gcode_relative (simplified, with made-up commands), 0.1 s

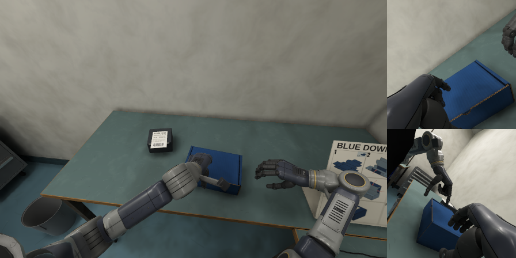R 460 -216 113, 18 56 -81, 25 77 59, 45, tips 15 17 125, 21 76 126, 4 76 125, -12 77 121, -27 79 109. L 466 -6 119, 19 -17 -97, -96 17 -22, 58, tips 16 2 125, 15 -98 126, 6 -44 74, -10 -40 67, -22 -39 60. Base. Camera 117 7 646, 75 8 -66, 11 -99 0

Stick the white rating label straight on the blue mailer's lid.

T1 G91 G1 X-0.2 Y0.6 Z0.2 A0.0 B0.0 C0.0 S44.8
T2 G91 G1 X7.0 Y16.7 Z1.3 A-6.7 B1.6 C3.1 S44.4
T2 M100 (thumb) 0.7 -2.4 0.2
T2 M100 (index) 0.1 4.4 0.2
